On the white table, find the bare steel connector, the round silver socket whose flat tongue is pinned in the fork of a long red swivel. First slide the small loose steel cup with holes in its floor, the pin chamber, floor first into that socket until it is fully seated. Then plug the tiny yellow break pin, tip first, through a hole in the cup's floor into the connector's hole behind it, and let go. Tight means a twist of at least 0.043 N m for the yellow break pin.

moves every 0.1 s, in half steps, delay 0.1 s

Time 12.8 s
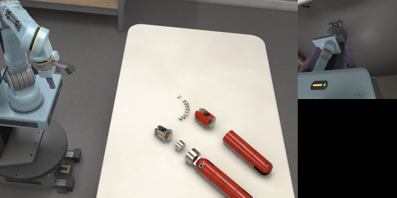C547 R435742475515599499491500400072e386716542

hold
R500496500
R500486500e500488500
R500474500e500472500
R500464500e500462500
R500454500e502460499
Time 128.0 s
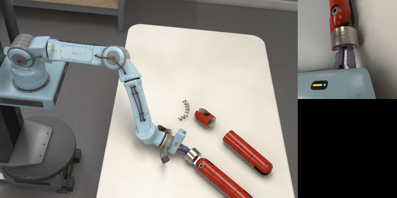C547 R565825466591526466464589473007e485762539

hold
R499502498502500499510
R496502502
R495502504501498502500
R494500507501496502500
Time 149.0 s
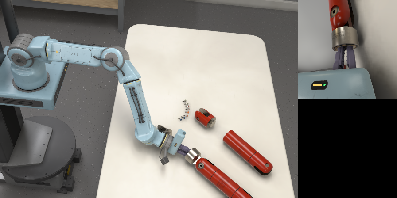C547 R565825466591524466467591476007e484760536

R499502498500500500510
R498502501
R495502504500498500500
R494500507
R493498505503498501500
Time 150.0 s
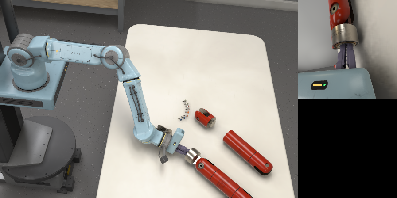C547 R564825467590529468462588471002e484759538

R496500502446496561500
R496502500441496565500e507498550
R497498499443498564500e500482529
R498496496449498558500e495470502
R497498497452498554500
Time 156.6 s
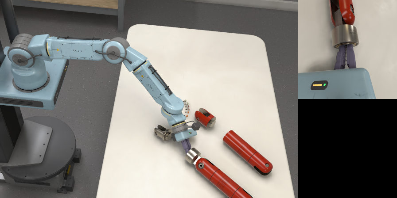C547 R563824466535550421435452441005e485756545

R499500498
hold
R501500497
R505500496499500498500
R506500493500500496500
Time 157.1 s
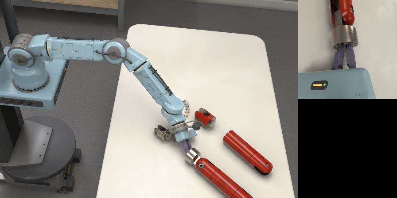C547 R563824465536549420437450441009e486758545

R507502490501498493500
R505502491508498488500
R504502494516500482500
R504502494518502481500
R502502495513502485503
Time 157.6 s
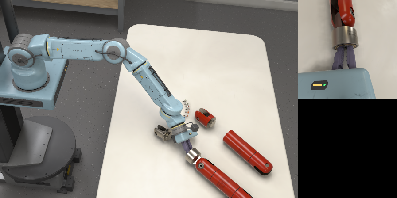C547 R564824464541550424432462437009e485757545

R503502497509500490495
R501502497504500494500
R501502497511500486495
R502504499523502472500
R502506499534504463500
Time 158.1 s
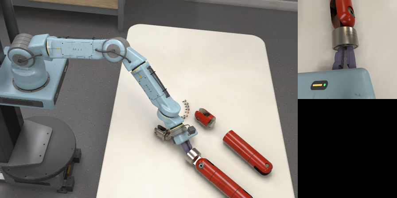C547 R564824464548553430428478435008e485756545

R502506499538504457500
R502506499541502454500
R503504501543502453500
R502504499545504449500
R503504501548504446500
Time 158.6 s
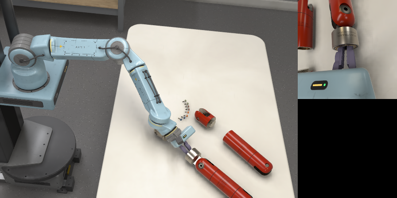C547 R565825465569551448429534439007e487764553

R503504501552504444500
R504502500553504442500
R504502500545502449500
R502500499536502462500
R502500499525502473500
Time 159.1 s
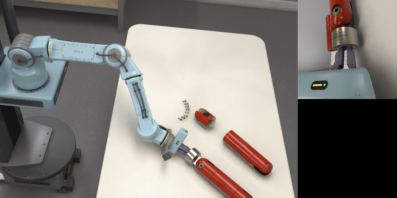C547 R565825465588530464458585467007e486763543

R502500499515502485500
hold
hold
R500502500502500499510
R498502501502498499500
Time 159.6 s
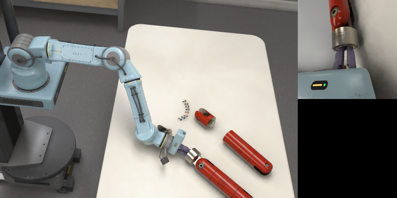C547 R565825465591524466467591476007e485763539

R495502502
R493500505501498502500
R494498507501498502497
R496498506500498500500
R496498506499498503500
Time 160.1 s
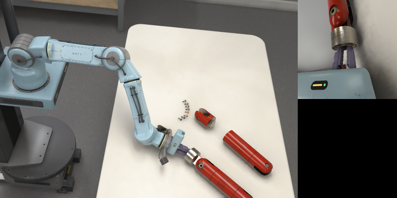C547 R565825466591525467466591476008e485762539

R497500503493496510500
R498500501476496530500
R496500502456496550500
R496500502446496561500
R497500497442498567500e504492544
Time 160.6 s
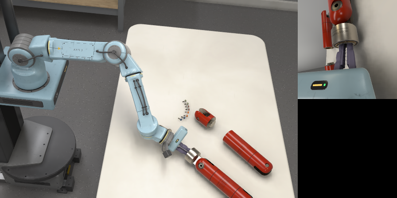C547 R564825467583541463445571455005e486761545

R497498497443498564500e498476521
R497498499449498558500e494466501
R497498499455498552500
R498496496455498552500
R498496496453498551500e493486470
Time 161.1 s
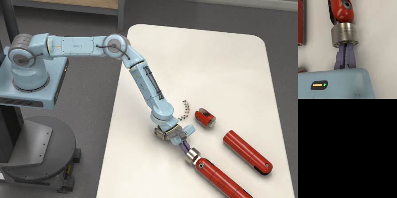C547 R563825466555557440425503434005e486755549

R498494496453498551500
R500500500459498546500
R500498496470498531500
R499500498482498519500
R499500498492500508504
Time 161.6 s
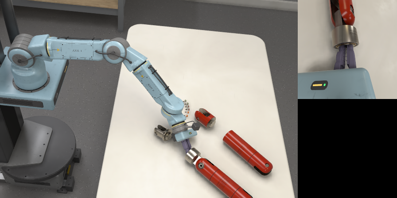C547 R563824466536550421435452441005e485757545

R498500496498500501500
R499500498
R501500497
R503500497499500498500
R504500494
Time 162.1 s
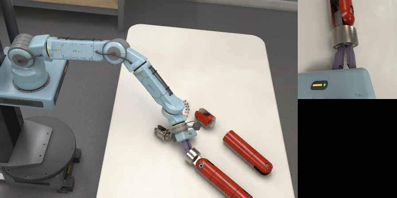C547 R563824465535549420436450441008e486758545

R505502491502498495500
R505502491510498487500
R504502494515500480500
R504502494517502479500
R504502494513502485503
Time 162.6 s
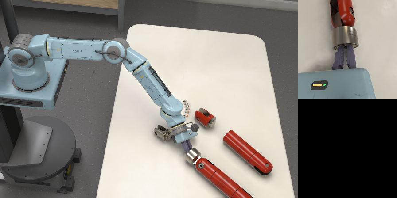C547 R564824464541550424432462438008e485757545

R502502495509500490495
R503502497506500493500
R503502497511502486500
R503504497523502472500
R503506497533502461500
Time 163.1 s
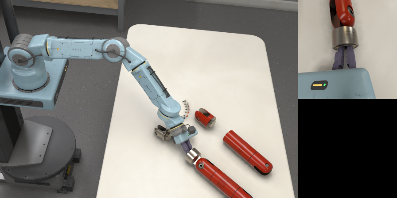C547 R564824464547553429427478435008e485756545

R504506498542502455500
R504506498544504452500
R504506498545504449500
R504504498548504446500
R504504498549504443500
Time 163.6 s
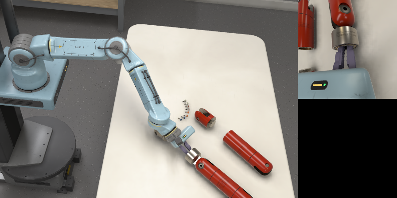C547 R565825465570551449429537440007e487762551

R504504500553504442500
R504502500552504444500
R504502498543502453500
R504502498532502464500
R504500498521502478500
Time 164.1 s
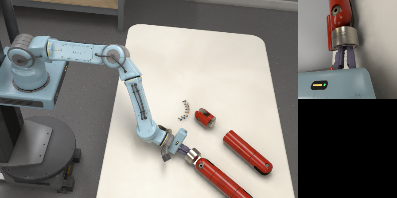C547 R565825465589529465460586468007e485761540

R503500497512502488500
R503502497507502495500
hold
hold
R501502497500502500510
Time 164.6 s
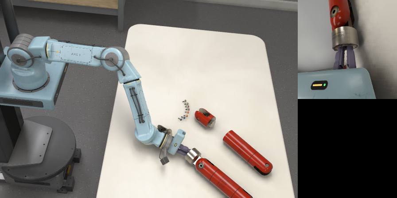C547 R565825466591524466467591476007e484761537

R500502500
R497502503500500500500
R495500504501496502500
R495498504503496501497
R496496506
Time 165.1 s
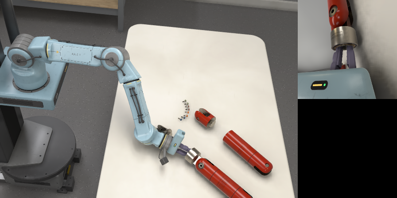C547 R565825466591525467466591476012e484761537

R496498506497498503500
R497502503491496510500
R497500499475496528500
R498500501458496549500
R497500503447496563500
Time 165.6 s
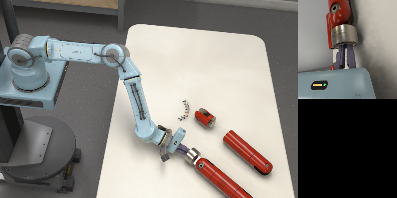C547 R564825466589532467458585468006e485759540

R496500500442498567500e508494547
R497500497443498564500e498478525
R497498497449498558500e496472500
R497498497453498556500
R499496498452498554500
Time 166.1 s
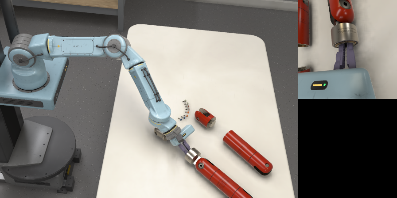C547 R563825466560557444425515435006e486756549

R500496496451496552500
R501494497451498552500
R498496496462500543500
R499500498474498529500
R498500496485498515500
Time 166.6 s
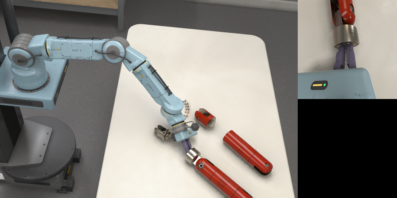C547 R563824466537551422434456440006e485756544

R499500498493500505503
hold
hold
R501500497
R502500495499498498500
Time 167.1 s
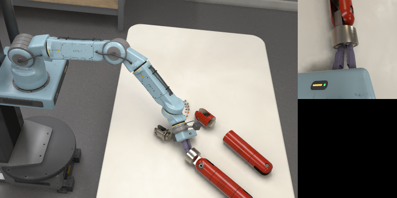C547 R563824465535549420436450442008e486758545

R506500493500498496500
R508502492503498492500
R505502491509500485500
R504502494517500479500
R504502494518500481500
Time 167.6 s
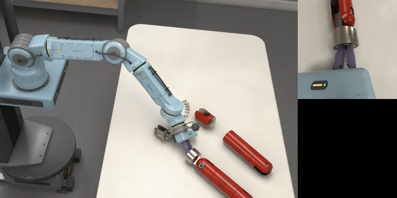C547 R564824465540549423433458439008e486758545

R504502494511502486497
R504502494507502490500
R504502494506500493500
R504502494514500483500
R502504495526502471500
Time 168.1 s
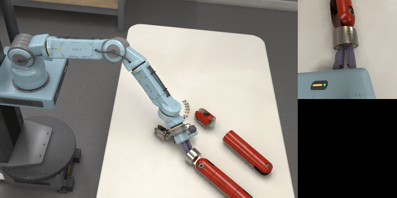C547 R564824465545552428429473436007e485756545

R503506497535502460500
R503508497539504454500e512542536
R505510496541504454506e506534515
R505510496545502449500e504526494
R505508498542502455500
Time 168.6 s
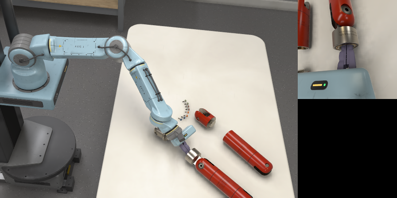C547 R564824465565552444426525437001e487761552

R507506497522502475500
hold
hold
R502502499
hold
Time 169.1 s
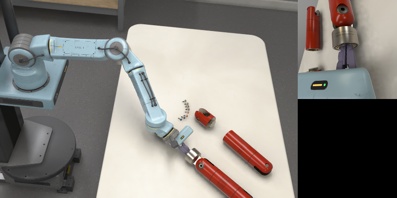C547 R564824465572548451431545443002e487762551

hold
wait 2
R502502499500500500506
R502502504498498505500
R501502506493496514500
R498502505475498533500
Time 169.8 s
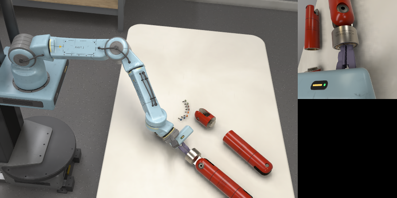C547 R564825465572549451431543442002e487762551

R496502502458498549500e496476500
R498500501452496554500
R497496499454498553500
R500496500455498551500e493482468
R498492496456498548500
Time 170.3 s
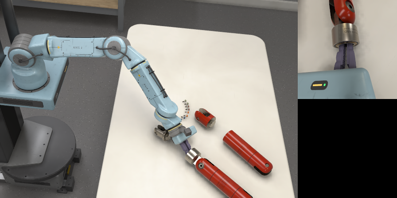C547 R564825466549554431426483435005e486756548

R497498499466498541500
R499498498479500527500
R499500498489500514504
hold
R499500498
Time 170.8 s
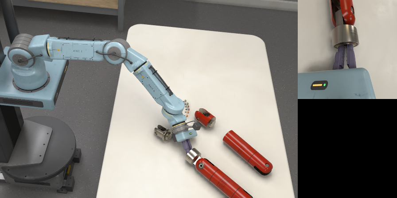C547 R563824465536548420436450441008e486759546

R503500497499498498500
R504500494498498496500
R508502492501498493500
R507502490506500489500
R506502493512500484500
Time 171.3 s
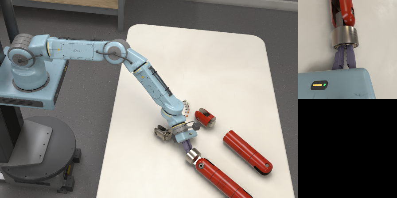C547 R564824465538547421435453440008e486759546

R504502494516500482500
R505502496514500483500
R503502497511500486500
R503502497508500492500
R503502497
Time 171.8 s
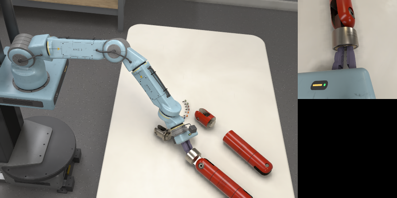C547 R564824464545550426429469436008e486758546

R503502497502500499500
hold
hold
R503502497500500500495
R504502498
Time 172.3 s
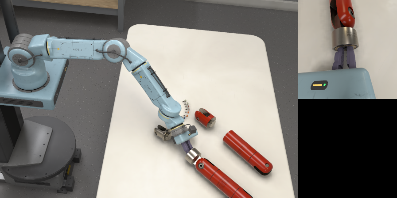C547 R564824464545551426429470436008e486757546

hold
hold
hold
hold
R502502499508500492500
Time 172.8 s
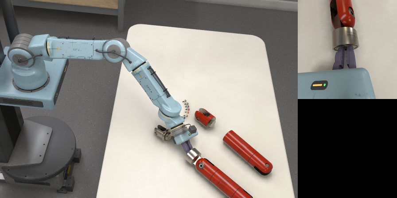C547 R564824464545551426429470436007e486757546

R502504499520500476500
R502506499532502464500
R502506499539502459500
R503506501540502456500
R503506503543504453500
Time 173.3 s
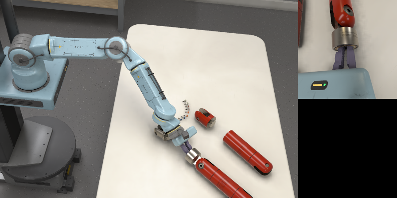C547 R565825464559553439425508434007e487761551

R504506500545504449500
R504504500550502445500
R505504502551502442500
R505504502553504442500
R504502500547504449500
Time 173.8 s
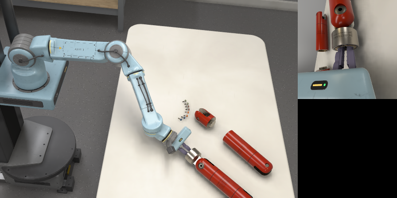C547 R565825465580541456440563450007e487764549

R504502500537502460500
R504502500525500473500
R502502499517500484510
hold
R501502502504500498500
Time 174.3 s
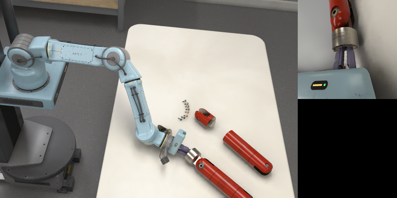C547 R566825465591524465467591475008e485763540

R497502503
R494500507502498499500
R494498507503496501497
R494498507501496502500
R496498506499496503500
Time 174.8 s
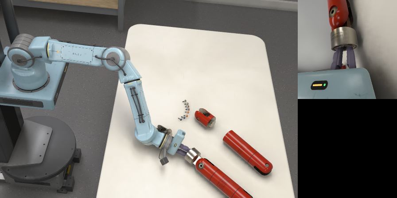C547 R565825466591524466467591476008e485762539

R496500506494498507497
R498500505478498525500
R496500506459496546500
R495500504448494560500
R495502504442494567500e505494550
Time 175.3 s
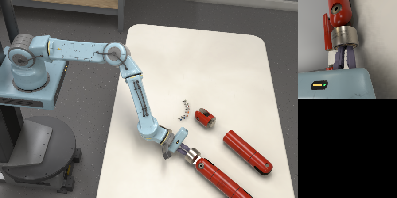C547 R565825466586536463451579462007e486761544

R495500504442496567500e500478529
R495500504445496564500e495468509
R495500504448494560500
R495498504448494560500
R497498503449496558500e497492484
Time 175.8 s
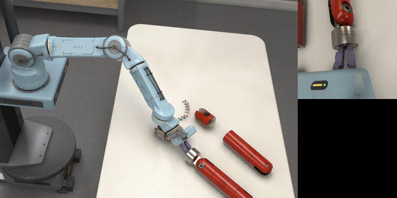C547 R564825465555556438424502435007e486757549

R497498503450496555500
R500498504459496546500
R500498504474496531500
R499498503488498516500
R499498503496498506505
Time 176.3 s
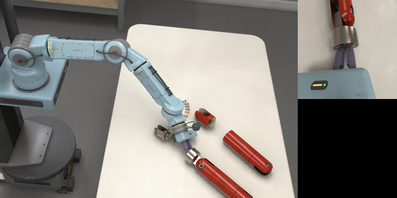C547 R563824465536548420435451441007e486759547

hold
hold
R504500498499500498500
R505502496
R506502493500498496500
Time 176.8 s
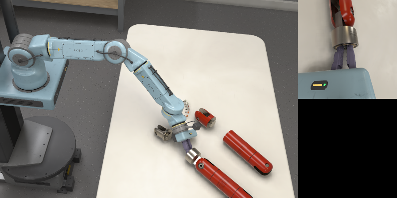C547 R563824465536548420436450441010e486760547

R508504492503498492500
R506504493510498487500
R506504493516500482503
R504502494516502482503
R504502494512502484503
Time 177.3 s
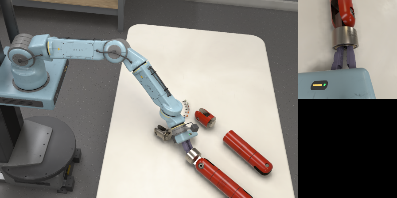C547 R564824464542550424431463438010e486759547

R505502496508500488503
R505502496504500494497
R505502496503500497500
hold
hold
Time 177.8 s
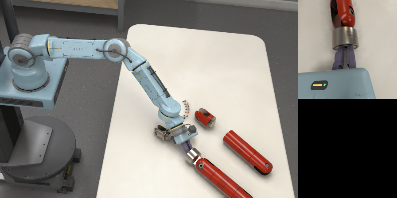C547 R564824464545551427429471436008e486758548

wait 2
R502500495500500500497
R503500497504500498500
R503502497515502485500
R503504497528502470500
R504506498540502456500
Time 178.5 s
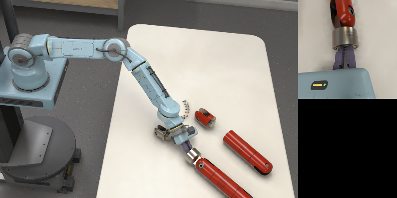C547 R564825464549553430426482435007e486758547

R504506498545502449500
R504506498548504446500
R504504500552504440500
R504504500554504439500
R506504499554504439500
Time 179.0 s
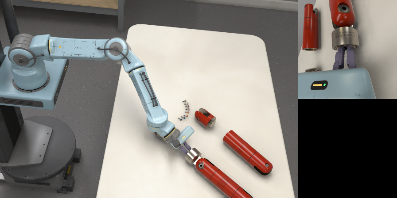C547 R565825465574547452433547443007e487761550

R505502498553504442500
R504502498544502452500
R504502498534502463500
R504502498523502477500
R504502498514502487505
